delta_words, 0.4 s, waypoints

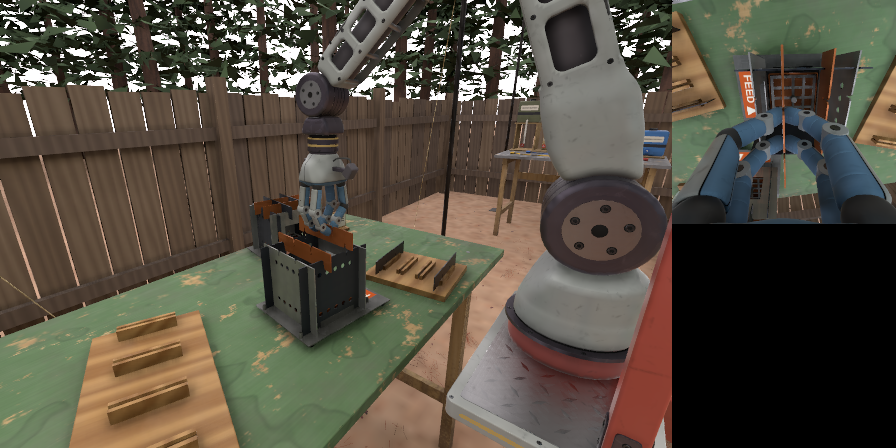R -30 225 654, -2 100 -2, -74 -3 -67, 0, tips 19 -6 145, 18 5 146, -18 5 146, -18 -6 146. Camera 414, -1 32 95, 100 2 0

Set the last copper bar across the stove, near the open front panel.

R right 1 down 22 tipleft 1 open 1t500524484i500464474m500463473r500535474
